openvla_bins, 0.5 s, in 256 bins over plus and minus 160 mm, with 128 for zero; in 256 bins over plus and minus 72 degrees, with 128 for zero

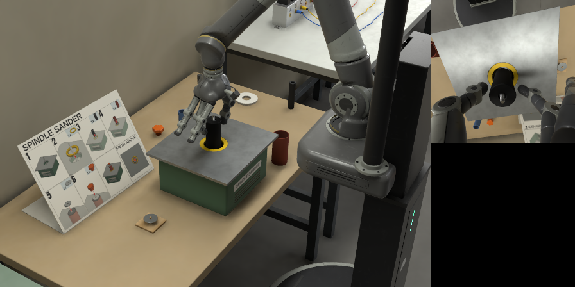R -6 -63 2184, 1 83 55, -72 39 -58, 62, tips 0 -44 176, 30 123 158, 0 41 178, -30 123 159. Base. Camera 2119, 0 -83 -56

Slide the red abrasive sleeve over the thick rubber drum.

129 98 108 128 154 146 113 128 127 128 128 128 128 128 129 128 128 128 128 128 128 128
